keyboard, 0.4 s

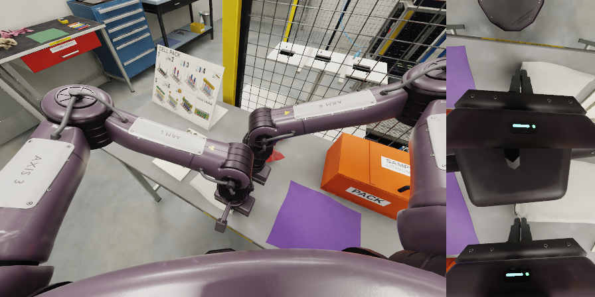R 91 568 266, -2 100 -5, -87 1 49, 3. L 38 571 181, 6 100 6, -87 2 49, 2. Base. Head -6 53. Camera 623, 0 80 60, 100 0 0

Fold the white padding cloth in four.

R> a29 r26 w17 k1 l2 z2 L> a30 r26 w17 k1 l2 x2
